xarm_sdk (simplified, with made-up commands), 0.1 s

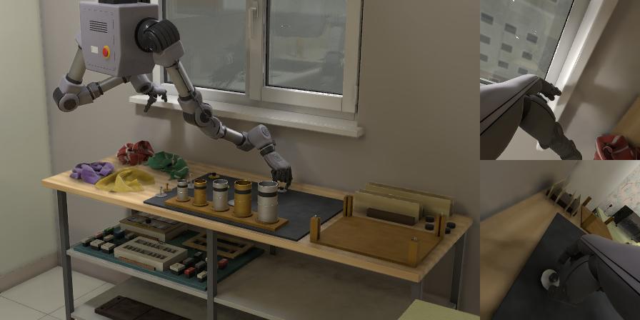R 519 -355 44, 0 0 -100, 18 -98 0, 17, tips 15 24 124, 22 69 126, 5 43 74, -11 40 66, -27 38 59. L 380 337 285, 21 55 -81, -94 -10 -31, 96, tips 15 12 123, 26 -105 124, 5 -106 125, -16 -106 122, -40 -102 103. Base. Camera -1422 -2331 970, 63 72 -28, 76 -65 1
right.set_servo_cartesian([519.4, -355.2, 44.1, 179.9, 0.2, 10.2])
right.set_gripper_position(152)
right.move_thumb(15.2, 23.8, 124.0)
right.move_index(22.4, 68.7, 125.6)
right.move_middle(5.0, 43.2, 73.9)
right.move_ring(-11.3, 40.2, 66.0)
right.move_little(-27.1, 37.6, 59.3)
left.set_servo_cartesian([380.2, 337.3, 285.4, -158.7, 30.2, -72.9])
left.set_gripper_position(850)
left.move_thumb(15.0, 12.0, 123.1)
left.move_index(25.9, -105.4, 124.4)
left.move_middle(5.0, -106.2, 125.3)
left.move_ring(-16.1, -106.3, 121.7)
left.move_little(-39.7, -102.0, 103.2)
base.move(0.0, 0.0, 0.0)

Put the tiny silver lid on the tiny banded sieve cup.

right.set_servo_cartesian([519.7, -356.0, 38.3, 180.2, -0.2, 10.1])
right.set_gripper_position(151)
right.move_thumb(15.3, 23.6, 124.1)
right.move_index(22.7, 68.8, 125.6)
right.move_middle(5.0, 43.2, 74.0)
right.move_ring(-11.3, 40.2, 66.2)
right.move_little(-27.3, 37.8, 59.1)
base.move(0.1, 0.0, 0.0)
